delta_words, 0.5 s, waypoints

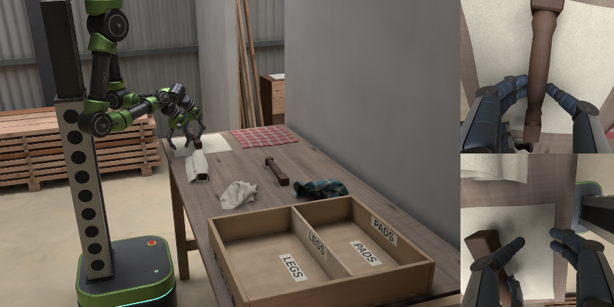R -262 648 1876, 0 100 0, -97 0 -26, 39, tips 0 -28 145, 12 28 147, -12 28 146. L -205 647 1994, 0 100 1, 96 0 26, 25, tips 0 21 145, 12 -22 147, -12 -22 147. Base. Camera 685, -2 35 94, 100 4 0

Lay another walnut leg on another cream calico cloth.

R right 0 open 1t500501500i500500500m500500500 L right 3 down 12 near 13 tipaway 0 close 15t500487495i500513496m500513496 B500500500
